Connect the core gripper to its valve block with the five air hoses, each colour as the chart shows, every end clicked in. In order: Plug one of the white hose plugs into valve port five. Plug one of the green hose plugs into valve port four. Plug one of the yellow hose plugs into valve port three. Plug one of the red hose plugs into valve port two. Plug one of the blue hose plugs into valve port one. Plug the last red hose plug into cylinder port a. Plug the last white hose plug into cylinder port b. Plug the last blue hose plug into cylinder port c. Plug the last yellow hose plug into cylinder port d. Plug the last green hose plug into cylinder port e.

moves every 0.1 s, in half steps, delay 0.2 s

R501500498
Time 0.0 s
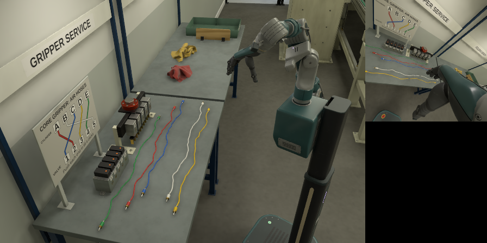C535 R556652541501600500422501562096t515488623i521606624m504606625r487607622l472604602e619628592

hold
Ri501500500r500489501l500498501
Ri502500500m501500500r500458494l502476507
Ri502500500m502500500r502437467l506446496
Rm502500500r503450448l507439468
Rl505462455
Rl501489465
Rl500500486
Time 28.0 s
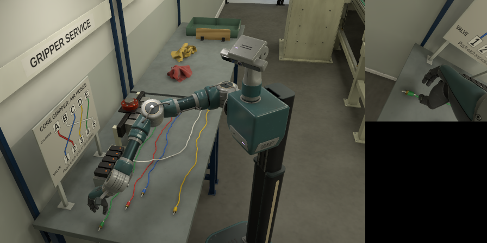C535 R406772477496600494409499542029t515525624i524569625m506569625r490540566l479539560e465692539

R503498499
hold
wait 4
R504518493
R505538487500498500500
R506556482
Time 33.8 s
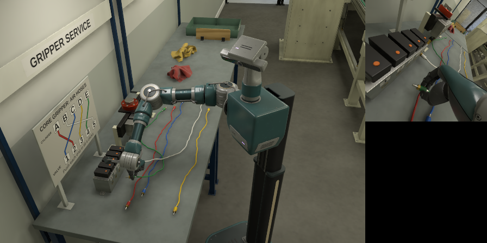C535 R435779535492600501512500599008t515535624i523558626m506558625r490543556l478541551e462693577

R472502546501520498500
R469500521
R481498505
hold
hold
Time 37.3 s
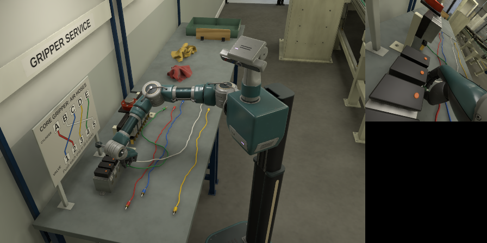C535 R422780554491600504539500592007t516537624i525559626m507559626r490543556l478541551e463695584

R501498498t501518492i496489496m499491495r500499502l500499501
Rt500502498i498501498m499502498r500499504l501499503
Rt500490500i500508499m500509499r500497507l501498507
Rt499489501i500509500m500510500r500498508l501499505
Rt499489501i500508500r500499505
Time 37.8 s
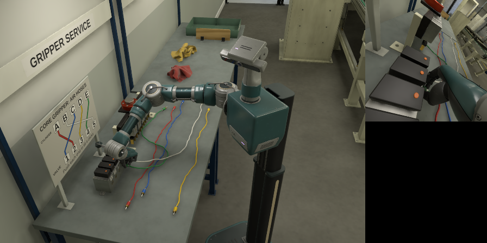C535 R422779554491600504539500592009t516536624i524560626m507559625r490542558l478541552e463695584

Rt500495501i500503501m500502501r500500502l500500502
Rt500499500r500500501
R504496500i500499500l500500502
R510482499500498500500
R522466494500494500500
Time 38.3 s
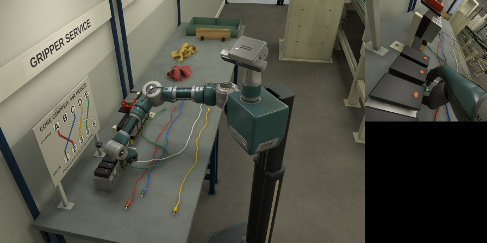C535 R422779553491600504539500592029t515524625i524569626m507569625r490540565l479539558e463695584

R544454489500482500500
R562452481500466500500
R572464466502456501500
R576478447503450499500
R575494433501448498500
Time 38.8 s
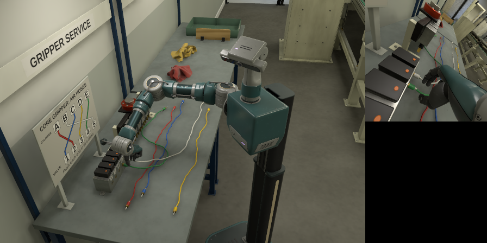C535 R430771551491600502525500597028t515525624i524568625m507568626r490540566l479539560e464689590

R572502426501450498500e490492459
R573506425501450498500
R573506425500450500500
R575508426500450500500
R573506425500450500500
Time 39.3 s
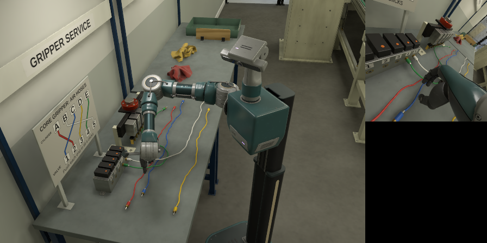C535 R449769534491600499478499598028t515525624i524568625m507568626r490540566l479539560e462687582

R573506425501448498500
R573506425503448499500
R572506426500450500500
R570506425500450500500
R564506431500454500500
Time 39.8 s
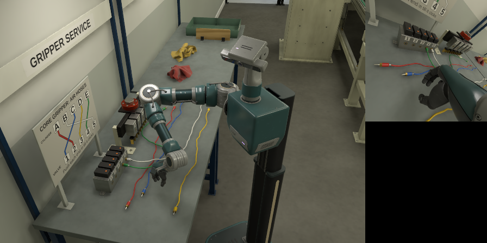C535 R467771515493600496439499579028t515525624i524568625m507568626r490540566l479539560e461689563

R557504439500460500500
R543502456500470500500
R529502471500480500500
R515502486
hold
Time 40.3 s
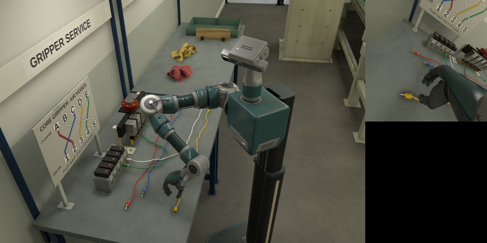C535 R483772497494600494412498547028t515525624i524568625m507568626r490540566l479539560e463690544

hold
hold
hold
hold
R501518494500498500500
R500540488
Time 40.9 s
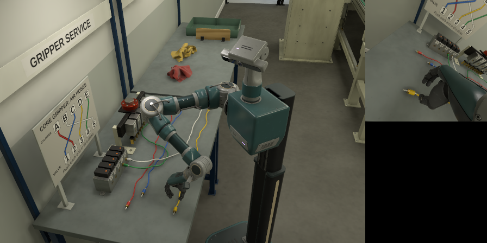C535 R486773494495600493409498542028t515525624i524568625m507568626r490540566l479539560e464690542

R500556488501498498500
R500560488
R500546493
R502528497
R503516499
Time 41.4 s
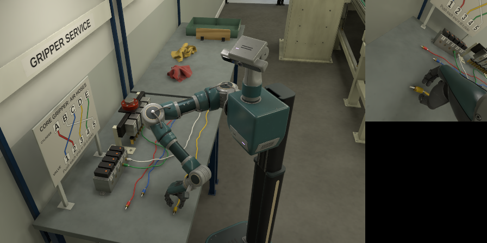C535 R485784492496600494409499540028t515525624i524568625m507568626r490540566l479539560e465697540

R503512499
R503506499
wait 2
Rt500505500i500495500m500495500
hold
Ri500495500
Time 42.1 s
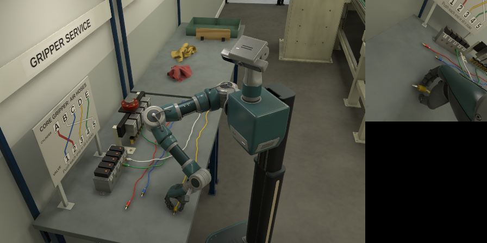C535 R485788492496600494409499541028t515525624i524568625m507568625r490540566l479539560e466700539

Rt500505500i500495500m500496500
Rt500505500i500495500m500496500
Rt500506500i500495500m500496500
Rt500507499i500495500m500496500
Rt500508499i500495500m500496500
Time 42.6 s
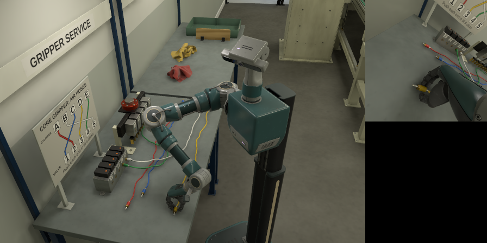C535 R486788491496600493409499540017t515528625i524560625m507561625r490540566l479539560e466700539

Rt500508499i500495500m500495500
Rt500503499i500499499m499500500
Rt501510497i499496498m499498499l500500499
Rt502517494i498494497m499496497r500500497l500500497
Rt502521493i498491497m500493497l501500497
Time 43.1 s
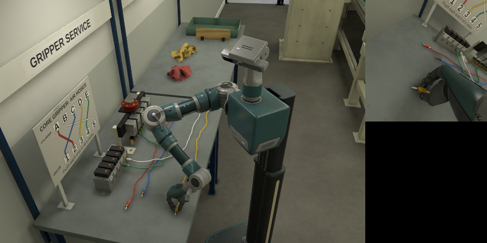C535 R485788491496600493409499540011t515530625i524555626m507557625r490540566l479539560e466700539

Rm500493497r500500497
Rr500500497l501501498
Rl501501498
Rr500500497l500500498
Rr500500497l500500498
hold
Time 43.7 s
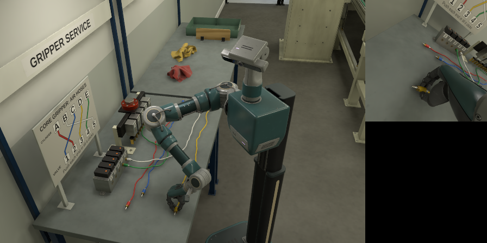C535 R485788491496600494409499540008t515532624i524556626m506556625r490540561l479540555e466700539

Rr500501498l500501498
hold
hold
Rr500501499l500501499
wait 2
R503480499500502500500r499501499l500500499
R500460500500506500500
R494446506500524500500
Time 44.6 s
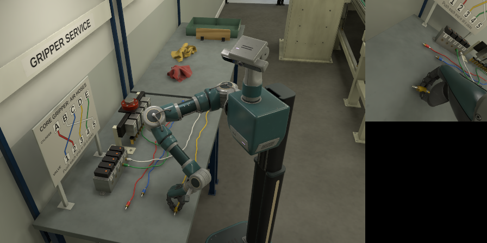C535 R485788491496600494409499540008t515533624i524556626m506556625r490541557l478542551e466700539

R488446516500540500500
R469464533500550500500e490470524
R451488550500554500500e487466537
R440498562500554500500e487482553
R438502565501554498500
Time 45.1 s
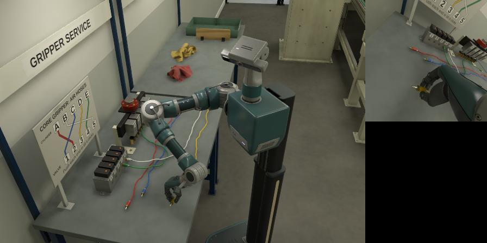C535 R483777494495600494419500559008t515533624i524556626m506557625r490542556l478542551e464694543

R438504565501554498500
R439506564502554501500
R440504562502554501500
R440504562500554500500
R439504564500554500500
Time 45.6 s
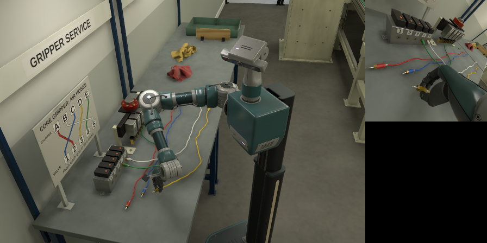C535 R464778513493600498464500593008t515533624i524556626m506557625r490542556l478542551e461692560

R438504565500554500500
R439502564500554500500
R437502563500552500500
R429502556500542500500
R424502545500530500500
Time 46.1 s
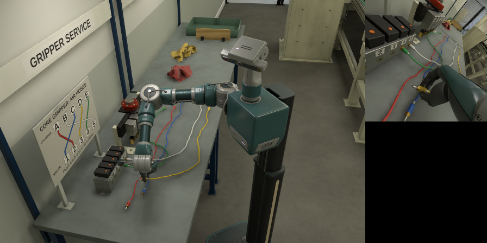C535 R449779529493600501509500600008t515533624i524556626m506557625r490542556l478542551e461694575

R437500528502516501500
R458498512
R480498502
hold
hold
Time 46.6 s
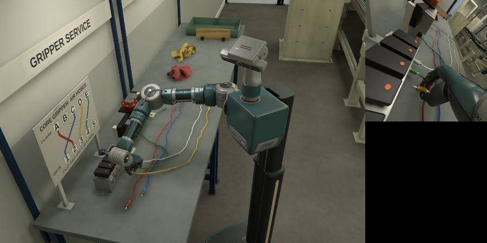C535 R429780542495600503538499593008t515533624i524556626m506557625r490542556l478542551e462695577

hold
R493498503499508502500
R484498507499514502500
R483498506
R484498504
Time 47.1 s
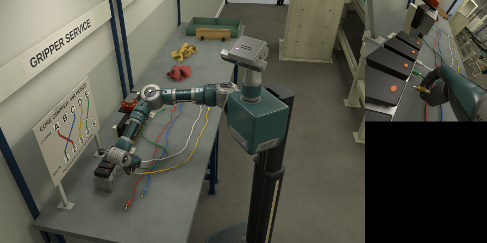C535 R428779542494600503539499592008t515533624i524556626m506557625r490542556l478542551e462695577

R486498503
R487498502499502502500
R488498500
R489498498501502503500
R491498499
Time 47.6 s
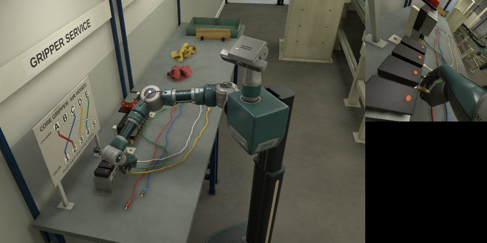C535 R423779544494600503544500590008t515533624i524556626m506557625r490542556l478542551e462696576

hold
R496498500
hold
hold
R495496497501500505500t503525490i497486494m499489494r500501500
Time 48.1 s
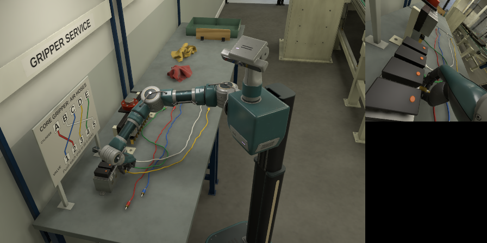C535 R421780544493600503544500590008t514533624i524556626m506557625r490542556l478542551e462697574

R488496497500502507500t504528489i496485494m499487494
R483496497500502507500
R479496497500502507500t504528488i496484493
R476496497502502508500i497482493m500485493
R473496498
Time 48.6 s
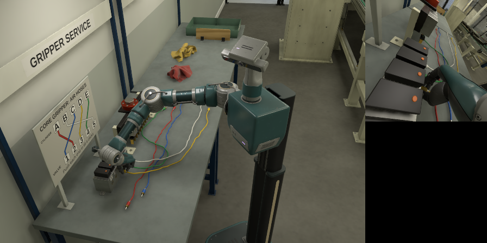C535 R420779543491599504545501589007t514535624i524557626m505558625r490543556l478542551e462697573

hold
hold
R489496498498498499500
R495498497496496495500
R505500496498496496500
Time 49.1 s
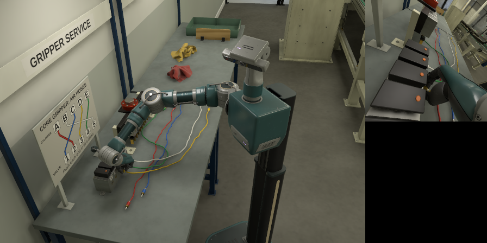C535 R419779543489599505546500589007t513538623i525559627m506560626r490543556l478542551e461697572

R515500495
R515500495
hold
hold
R505498496t503523490i495484493m498486493l500500501
